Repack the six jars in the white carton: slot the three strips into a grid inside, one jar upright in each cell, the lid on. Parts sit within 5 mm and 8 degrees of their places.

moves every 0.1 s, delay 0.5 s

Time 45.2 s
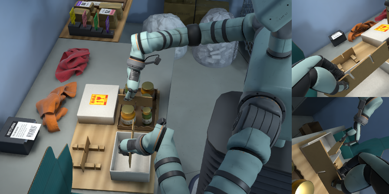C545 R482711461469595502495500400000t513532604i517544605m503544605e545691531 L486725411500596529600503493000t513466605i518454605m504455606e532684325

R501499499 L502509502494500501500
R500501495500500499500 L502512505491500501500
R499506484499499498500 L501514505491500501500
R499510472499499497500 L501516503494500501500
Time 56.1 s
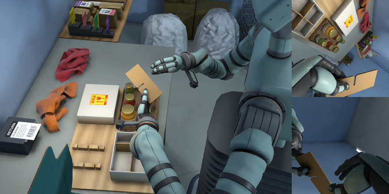C545 R506670451407515467503412452019t512524605i518555606m503555606e581729522 L498678435505452588503412452000t512466604i518455605m504456606e536682322

R488498495504503496500
R482501494503502497500t500503500i500496500m501496500
R483502495t500506500i500494500m501494500
R487501497i500493500 L502498501
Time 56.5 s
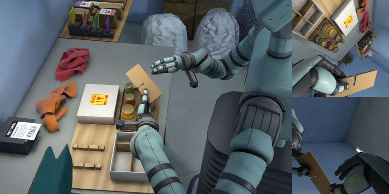C545 R506670451407515467503412452019t512524605i518555606m503555606e581729522 L498678435505452588503412452000t512466604i518455605m504456606e537682323

R494500499t500505500i500493500m500494500
R499499500t500505500i500493500m500494500
Rt500505500i500493499m500494499
Rt500505500i500495499m500495499
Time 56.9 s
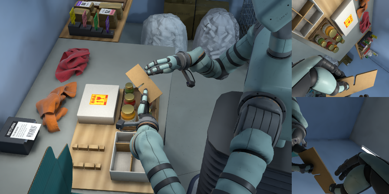C545 R500670449407522471497415447018t512524605i518555606m503554606e574726520 L498678435505452588503412452000t512466604i518455605m504456606e537683323

Rt500502499m500499499
Rt501506497i500495498m500499499
Rt501510496i499492497m500498498
hold
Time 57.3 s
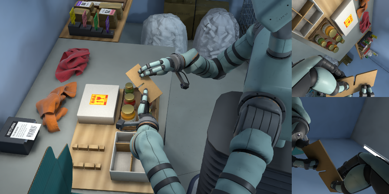C545 R496670447407522471497415447004t512530605i518547606m504547606e572725519 L498678435505452588503412452000t512466604i518455605m504456606e536682323

Rm500497499 Lt500493498i500504499m500503499
Lt500498499i500501499m500501499
Lt500501500i500499500m500499500
Lt500501500i500499500m500499500
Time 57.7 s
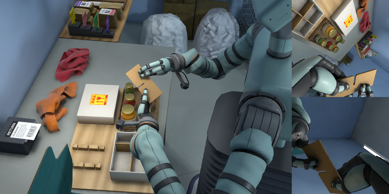C545 R496670447407522471497415447000t513532604i518544606m504544605e572725519 L498678435505452588503412452000t512466604i518455605m504456606e536682323

Lt500502500i500498500m500498500
Lt500502500i500498500m500497500
Lt500506500i500494500m500493500
Li500494500
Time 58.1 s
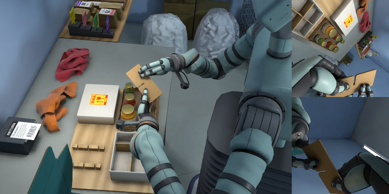C545 R496670447407522471497415447000t513532604i518544606m504544605e572725519 L498678435505452588503412452000t513467605i518454605m504455606e536682323

hold
Li500498500
hold
hold
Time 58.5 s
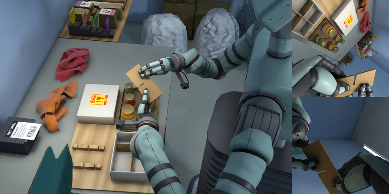C545 R496670447407522471497415447000t512532604i518543606m504544605e572725519 L498678435505452588503412452005t513469605i518452605m504453606e536682323

R502498501 L501499500
R505497503 L497500498
R508496504 L493502495
R506498502501500499500 L489505491500500501500e505513502
R502501499503500496500 L486507488499501503500e506518504
R498506493508500492500 L489508486497502510500e506513502
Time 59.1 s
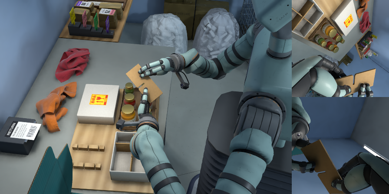C545 R496670447407522471497415447000t512532604i518543606m504544605e572725519 L498678435505452588503412452015t513474605i518447605m504447606e536682323

R493512487512499487500 L493509484495503516500e506505499
R490517482515499483500 L494510481493504520500e507502497
R488518479517499481500e460468502 L494511478492504524500
R488519478518498480500e456460501 L494512477492505525500
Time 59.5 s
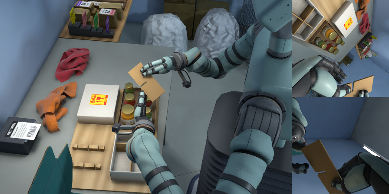C545 R498670448407523471496416446000t512532604i518543606m504544605e573725520 L495680432506452588504412452015t513474605i518447605m504447606e538685323

R488520479518498480500e458455498 L494512477492505525500
R488521479518498480500e460449496 L495511478492505526500
R488522479517497480500e464445493 L495511478492505525500
R488525480515493480500e471448492 L495511478491505525500
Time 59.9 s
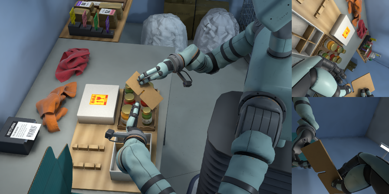C545 R495676443413544476483428432000t512532604i518543606m504544605e563718520 L491685424519462591521412458015t513474605i518447605m504447606e541689323

R487530481512489480500e478457488 L496511478491505525500
R486535483509486480500 L496511478492505525500
R487537484506484481500 L495511478492505525500
R488537484504484482500 L496511478492505525500
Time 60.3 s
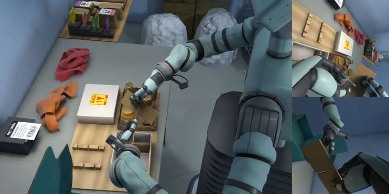C545 R489687433431572491468458415000t512532604i518543606m504544605e545699519 L489692414537486592552421467015t513474605i518447605m504447606e545690322

R489536485504485484500 L497511478492506525500
R493530489503488488500 L497511478492506525500
R497523494501493492500 L497511478492505525500
R500513498500497496500e500499487 L497510480492505524500
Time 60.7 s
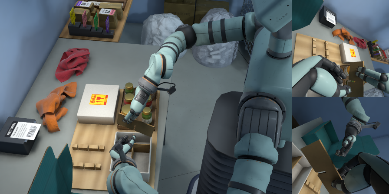C545 R484702424456590500473487405000t512532604i518543606m504544605e535681513 L486698403544514589576442472015t513474605i518447605m504447606e549693321

R501505500e499495496 L498509483493504522500
L499507487495503516500
R502499501 L500503492496502510500
L500501497
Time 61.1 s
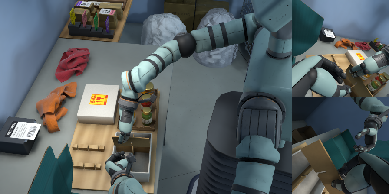C545 R479719418479598500493499400000t512532604i518543606m504544605e533680498 L484705392540542581591470471015t513474605i518447605m504447606e555698322

hold
hold
hold
R501501500497500501500
